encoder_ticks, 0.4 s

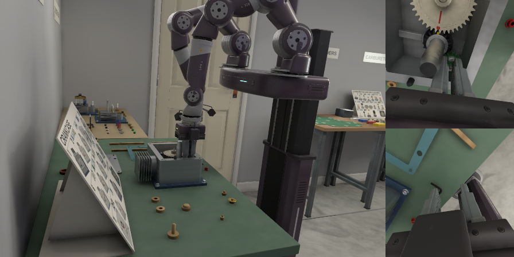R joints 0 44 56 107 0 -27 43, 228 -188 79, -1 0 -100, -68 -74 0, 38. L joints -21 36 63 76 1 5 111, 343 80 84, 0 0 -100, -100 -1 0, 12. Torso joints 903. Base. Camera 699 1017 426, -35 -91 -23, -94 34 8
2047,2546,2687,3266,2044,1744,2538,38,1809,2458,2769,2911,2059,2102,3309,12,903,0,0,2048

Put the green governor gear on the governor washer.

2047,2546,2687,3266,2044,1744,2538,38,1809,2461,2767,2907,2060,2105,3308,27,903,0,0,2048
